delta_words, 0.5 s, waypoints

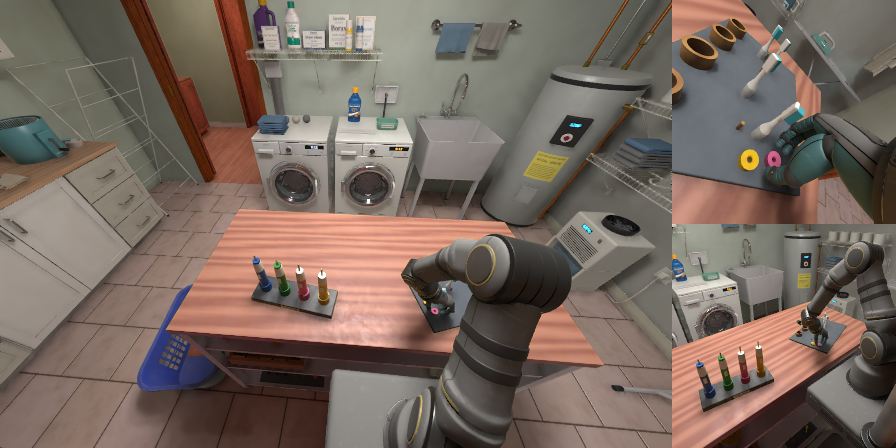R 322 694 338, 0 100 0, 98 0 -18, 26, tips 12 20 105, 20 59 106, 5 58 106. Base. Camera 723, 0 68 73, 100 0 0

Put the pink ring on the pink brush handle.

R down 8 tipaway 1 ccw 1 close 25t500509499i500492500m500493499
